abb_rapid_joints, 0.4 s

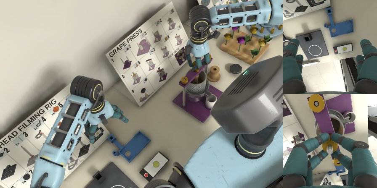R joints 119 45 -109 106 -70 86 59, 452 -169 230, 0 0 -100, -100 4 0, 2, tips 19 -8 130, 19 10 130, -19 10 130, -19 -10 131. L joints 118 66 -100 118 -73 98 -38, 401 255 253, 0 0 -100, 0 -100 0, 112, tips 19 66 131, 19 -66 131, -19 -66 131, -19 66 131. Torso joints 655. Base. Camera -52 271 1014, 53 -20 -82, -51 -85 -13
T_ROB_R: MoveAbsJ [119.4,44.8,-109.4,105.9,-69.8,86.3,59.4], vmax, fine, tool0;
T_ROB_R: g_MoveTo 1.8;
T_ROB_R: Set_thumb [19.3,-8.2,129.7];
T_ROB_R: Set_index [18.6,9.8,130.3];
T_ROB_R: Set_middle [-18.6,10.1,130.0];
T_ROB_R: Set_ring [-18.6,-9.7,130.5];
T_ROB_L: MoveAbsJ [118.0,66.1,-100.3,118.2,-72.8,98.2,-37.7], vmax, fine, tool0;
T_ROB_L: g_MoveTo 111.7;
T_ROB_L: Set_thumb [18.6,66.1,131.0];
T_ROB_L: Set_index [18.6,-66.1,131.0];
T_ROB_L: Set_middle [-18.6,-66.1,131.0];
T_ROB_L: Set_ring [-18.6,66.1,131.0];
Set_torso [655.4];
Set_base [0.0,0.0,0.0];

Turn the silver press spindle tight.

T_ROB_R: MoveAbsJ [124.2,43.4,-115.1,106.1,-66.9,83.3,119.6], vmax, fine, tool0;
T_ROB_R: g_MoveTo 0.0;
T_ROB_R: Set_thumb [18.3,2.9,124.7];
T_ROB_R: Set_index [18.6,-8.8,120.5];
T_ROB_R: Set_middle [-18.6,-8.1,121.2];
T_ROB_R: Set_ring [-18.6,10.6,119.8];
